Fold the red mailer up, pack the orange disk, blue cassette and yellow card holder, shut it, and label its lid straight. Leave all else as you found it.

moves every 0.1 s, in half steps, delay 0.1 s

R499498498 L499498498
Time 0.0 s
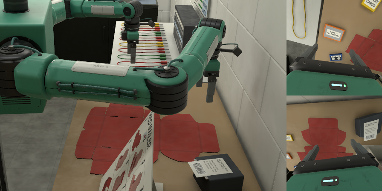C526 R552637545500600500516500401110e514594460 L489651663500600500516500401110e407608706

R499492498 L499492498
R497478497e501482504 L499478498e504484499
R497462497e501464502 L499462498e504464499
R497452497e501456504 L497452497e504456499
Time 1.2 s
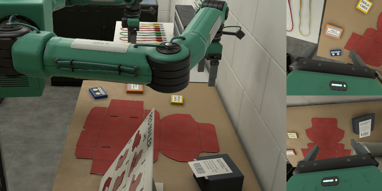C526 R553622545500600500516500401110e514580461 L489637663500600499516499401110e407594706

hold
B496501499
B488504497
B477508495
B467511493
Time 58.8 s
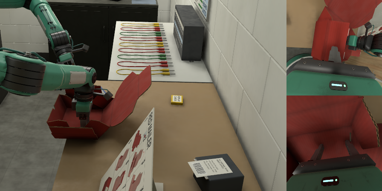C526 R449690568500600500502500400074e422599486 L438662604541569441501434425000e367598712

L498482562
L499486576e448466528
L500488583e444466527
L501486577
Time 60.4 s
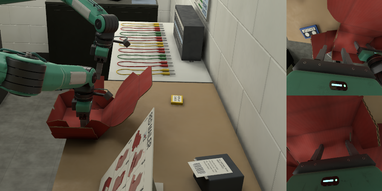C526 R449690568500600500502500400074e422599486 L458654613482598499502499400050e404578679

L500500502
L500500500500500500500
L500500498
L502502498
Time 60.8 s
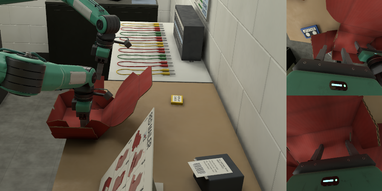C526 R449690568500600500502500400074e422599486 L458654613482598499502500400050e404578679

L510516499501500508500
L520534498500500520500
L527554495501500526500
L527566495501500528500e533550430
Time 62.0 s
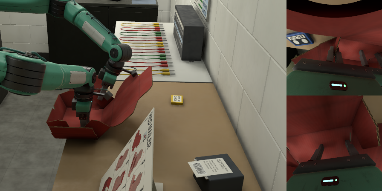C526 R449690568500600500502500400075e422599486 L459678611462593499502500400002e411594666

hold
L500502498500500498500
L494504497500500484500
L488508499502502468500
L484512500501502458500
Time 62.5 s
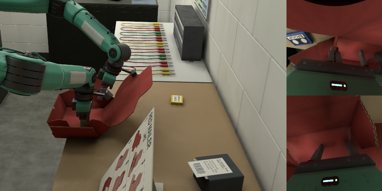C526 R449690568500600500502500400075e422599486 L458678611470595500502500400002e409592671

L484514500499502456500
L484516500501500456500e477484541
L486518500501500456500e480490532
L486520498501502456500e480502528
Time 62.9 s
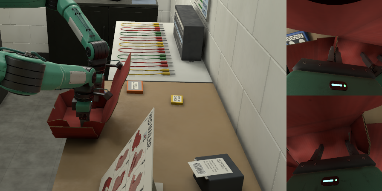C526 R449690568500600500501500400075e422599486 L455681611506600500502500400002e402588682

L488520499501502460500e483510522
L490522499499500472500e491514511
R497516496 L492520499499500488500e495512505
R497492496 L494518497500500498500
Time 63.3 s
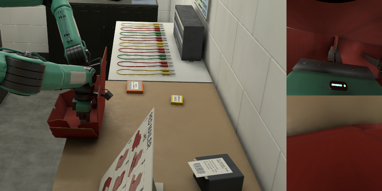C526 R449690568501600500501500400075e422599486 L453683611534594500502500400002e399589686

R495460495500498498485
R495420493500498480500
R491396489499500462472 L496516500
R488404482498500447500
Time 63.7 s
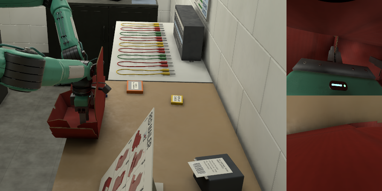C526 R448678567511599500501500400049e423588481 L453684610536593500502500400002e399590686

R489422472500500437500
R493458457500500436500
R497482445502500436500
R498494447501500442500
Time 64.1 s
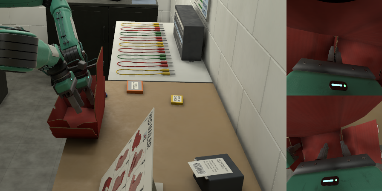C526 R446664560554584500501499400043e421580474 L453684610536593500502500400002e399590686

R497496457500500454500
R499498478499500474500
hold
hold
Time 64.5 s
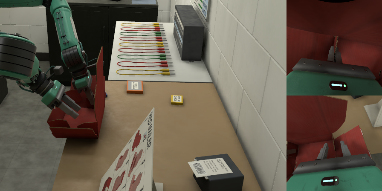C526 R445664553575566501501500400043e421583472 L453684610536593501502500400002e399590686

R500500500500500500500
hold
R500504498
R500528500
R502556502500500500497
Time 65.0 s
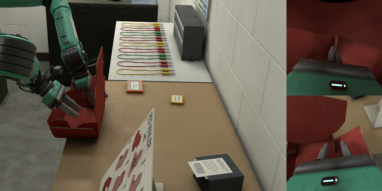C526 R446665553576565501501500400043e421584473 L453684610536593500502500400002e399590686

R504570502
R510570501502502500493
R520552502
R530530504500500500491
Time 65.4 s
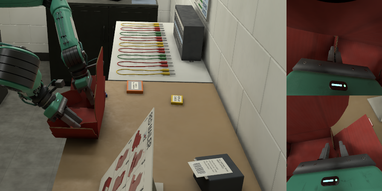C526 R447679553575566500500500400033e421594476 L453684610536593500502500400002e399590686

R532520504
R530520504500500500476
R518514502
R506508501
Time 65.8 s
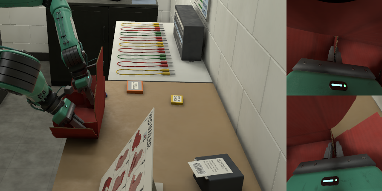C526 R454682554575566500500500400002e421594477 L453684610536593501502500400002e399590686

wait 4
R502510498
R502514498
hold
hold
L496508500500502504516
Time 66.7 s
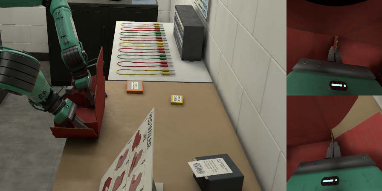C526 R454682554575566500500500400002e421595477 L453684610536593500502500400002e399590686

L494498499
L488476499
L484446502
L476426513490500501500e467460542
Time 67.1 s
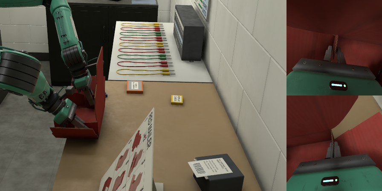C526 R454682554575566500500500400002e421595477 L451680610534594500501500400018e398587688

L474416529478500499494
L483430556460498497500
L493450576444498495496
L495458586436498494500
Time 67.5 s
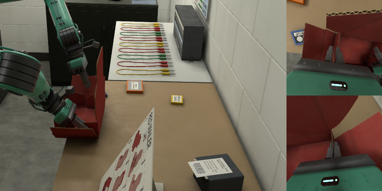C526 R454682555575566500500501400002e421595477 L447664620536591480502477403006e376583708

L497460586436498494497
L500482585446498495500
L502514581462498495500
L501552575478500497500
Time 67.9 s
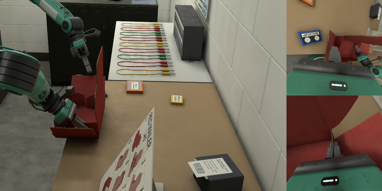C526 R454682555575566500500500400002e421595477 L446659639540573445502439421000e351588720

L498580564
L499578524
L502560484
L504524454
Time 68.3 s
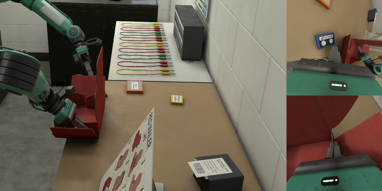C526 R454682555575566500500500400002e421595477 L446674649541569440501434425000e351594719

L504484438e533486490
L504452436
L505438442
L503442440
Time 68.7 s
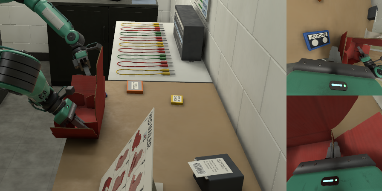C526 R454682555575566500500500400002e421595477 L447669637541569440501434425000e356590718

L502450432
L500464432e542474483
L499476439e538480483
L499486458500500500500
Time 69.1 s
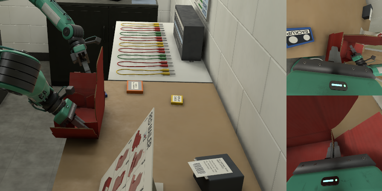C526 R454682554575566500500501400002e421595476 L448660624541569440501434425000e363585715

hold
R500514504 L500502482
hold
hold
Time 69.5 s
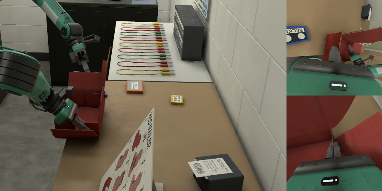C526 R455682554575566500498502400002e421595476 L448658622541569441501435424000e364584715

L509496463502500498500
L516490439504496497511
L517498426504496497500
L516508435505496495540
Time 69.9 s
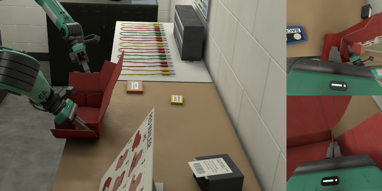C526 R455682554575566499498501400002e421595477 L449657614543571444502437422010e372584710

L509522461501496494532
L507538475497496496536
L508546485503496494500
L506550487517496494503
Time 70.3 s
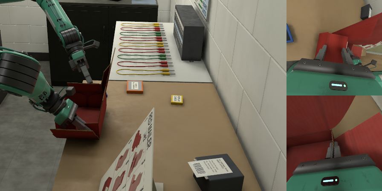C526 R455682554575566499498501400002e421595477 L451663607547570446502438422067e377591707

L508554487539496493500e545534463
L509556489558494491492e568526442
L506558497565494492500e577518429
L506564501565498494492e578518421
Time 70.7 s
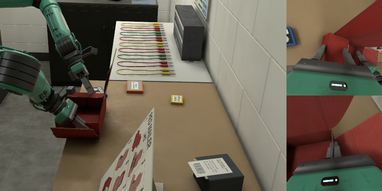C526 R455682554575566499498500400002e421595477 L453672605554580473502466406059e388596697

L505556511557500495500e563516429
L501548512545500496492e548518439
L496528514527498497500
L495512507508500501492
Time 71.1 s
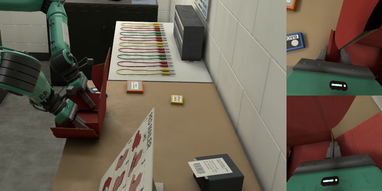C526 R455682554575566499499500400002e421595477 L454683607558582504502504400044e399598685

L497504510496500501500
L499502510490500501492
L499500512490500499500
L501498508490498499492
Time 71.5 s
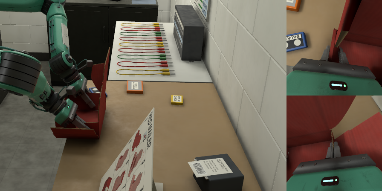C526 R455682554575566500499500400002e421595477 L453684609557582501502500400029e396598689

L499498506490498499500
L500496504490500499492
L500496502488500499500
L500496498490500497494
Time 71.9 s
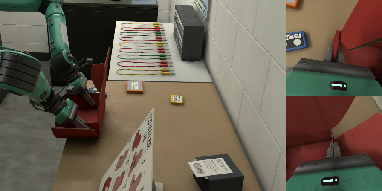C526 R455682554575566500499500400002e421595477 L453683610558581495502493400014e392599692

L500496498500500496500
L501496494509500495500
L501496494511502493496
L499496492509502493500
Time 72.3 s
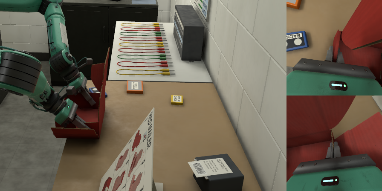C526 R455682554575566500499500400002e421595477 L453683611559580499503497400010e393600691

L499496492505500495497e509498491
L501496490500500496497
L501498492498500498497
L501498492498500498497
